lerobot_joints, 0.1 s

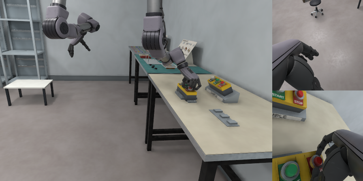R joints -9 4 79 -31 -83 114, 295 -406 862, 0 1 -100, -28 -96 -1, 15, tips 15 25 108, 23 66 110, 5 45 63, -12 42 56, -28 40 51. L joints -27 -4 126 -30 -96 123, 251 345 1024, 40 -8 -92, 49 -82 28, 96, tips 15 12 123, 26 -105 124, 5 -106 125, -16 -106 122, -40 -102 103. Torso joints 679. Base. Camera -776 -497 1211, 87 36 -34, 39 -92 4
{"right_j1.pos": -8.8, "right_j2.pos": 3.9, "right_j3.pos": 78.9, "right_j4.pos": -31.0, "right_j5.pos": -82.9, "right_j6.pos": 114.1, "right_grip.pos": 16, "right_thumb_x.pos": 15.0, "right_thumb_y.pos": 25.2, "right_thumb_z.pos": 108.4, "right_index_x.pos": 22.6, "right_index_y.pos": 66.4, "right_index_z.pos": 109.9, "right_middle_x.pos": 5.0, "right_middle_y.pos": 44.8, "right_middle_z.pos": 62.5, "right_ring_x.pos": -11.7, "right_ring_y.pos": 42.5, "right_ring_z.pos": 56.0, "right_little_x.pos": -27.6, "right_little_y.pos": 39.6, "right_little_z.pos": 51.0, "left_j1.pos": -27.1, "left_j2.pos": -4.2, "left_j3.pos": 126.1, "left_j4.pos": -29.5, "left_j5.pos": -95.8, "left_j6.pos": 122.9, "left_grip.pos": 100, "left_thumb_x.pos": 15.0, "left_thumb_y.pos": 12.0, "left_thumb_z.pos": 123.1, "left_index_x.pos": 25.9, "left_index_y.pos": -105.4, "left_index_z.pos": 124.4, "left_middle_x.pos": 5.0, "left_middle_y.pos": -106.2, "left_middle_z.pos": 125.3, "left_ring_x.pos": -16.1, "left_ring_y.pos": -106.4, "left_ring_z.pos": 121.7, "left_little_x.pos": -39.7, "left_little_y.pos": -102.0, "left_little_z.pos": 103.2, "t1.pos": 679.1, "forward.pos": 0.0, "left.pos": 0.0, "turn_left.pos": 0.0}

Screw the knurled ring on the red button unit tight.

{"right_j1.pos": -17.6, "right_j2.pos": 6.1, "right_j3.pos": 85.2, "right_j4.pos": -33.6, "right_j5.pos": -63.5, "right_j6.pos": 93.1, "right_grip.pos": 17, "right_thumb_x.pos": 15.0, "right_thumb_y.pos": 24.2, "right_thumb_z.pos": 108.4, "right_index_x.pos": 22.6, "right_index_y.pos": 66.8, "right_index_z.pos": 110.0, "right_middle_x.pos": 5.0, "right_middle_y.pos": 44.8, "right_middle_z.pos": 62.5, "right_ring_x.pos": -11.5, "right_ring_y.pos": 41.7, "right_ring_z.pos": 56.4, "right_little_x.pos": -27.4, "right_little_y.pos": 39.7, "right_little_z.pos": 50.9, "left_j1.pos": -27.1, "left_j2.pos": -4.3, "left_j3.pos": 126.1, "left_j4.pos": -29.6, "left_j5.pos": -95.7, "left_j6.pos": 122.8, "left_grip.pos": 100, "left_thumb_x.pos": 15.0, "left_thumb_y.pos": 11.9, "left_thumb_z.pos": 123.1, "left_index_x.pos": 25.9, "left_index_y.pos": -105.4, "left_index_z.pos": 124.4, "left_middle_x.pos": 5.0, "left_middle_y.pos": -106.2, "left_middle_z.pos": 125.3, "left_ring_x.pos": -16.1, "left_ring_y.pos": -106.4, "left_ring_z.pos": 121.6, "left_little_x.pos": -39.7, "left_little_y.pos": -102.0, "left_little_z.pos": 103.2, "t1.pos": 679.1, "forward.pos": -0.1, "left.pos": 0.0, "turn_left.pos": 0.0}
